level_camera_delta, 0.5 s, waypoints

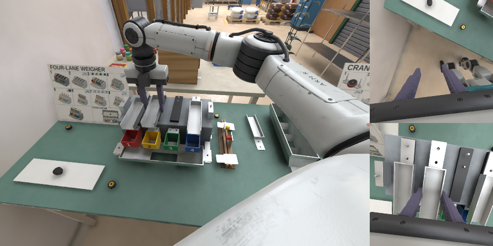R -119 363 428, 0 100 0, 99 0 -10, 50. L -412 267 -11, 0 100 0, 89 0 46, 61. Base. Head -27 46. Camera 1358, 0 72 69, 100 0 0

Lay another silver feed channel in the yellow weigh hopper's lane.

R500513500500500500496 L500500500 B500500500
